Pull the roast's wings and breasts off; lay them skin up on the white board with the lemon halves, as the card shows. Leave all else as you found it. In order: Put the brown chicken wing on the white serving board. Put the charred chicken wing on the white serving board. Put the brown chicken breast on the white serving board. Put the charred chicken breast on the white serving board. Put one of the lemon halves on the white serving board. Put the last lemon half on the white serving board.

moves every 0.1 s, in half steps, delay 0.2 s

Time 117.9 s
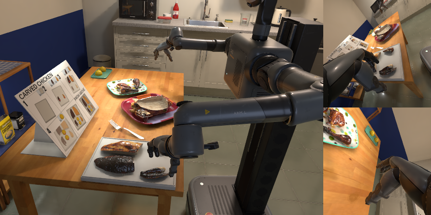C527 R509617655515591537407500538094t517491623i529603625m506603625r482602621e614586632 L514622400491598516545519413068t517496624i527411625m506411624r484411621e611559380

R501498498 L593482439509468505500e619590541
R500502500 L590484441509470505500e599590553
R499502502 L582486446509472505500e576582556
L563490460508480502500e550562545
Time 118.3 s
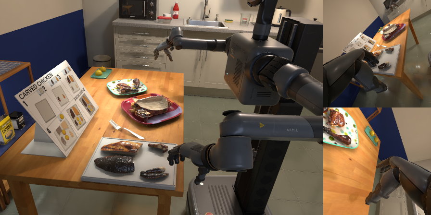C527 R509617655515591538407500538094t517491623i529603625m506603625r482602621e614586632 L532619388483597519561526425068t517496624i527411625m506411624r484411621e638578389

L543494474506486501500e527536529
L519496488
hold
hold
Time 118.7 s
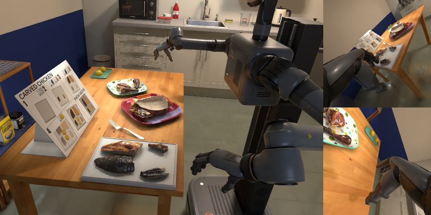C527 R509617655515591538407500538094t517491623i529603625m506603625r482602621e614585632 L544616380477595521570531436068t517496624i527411625m506411624r484411621e646587396

hold
L500500500
hold
B500500498
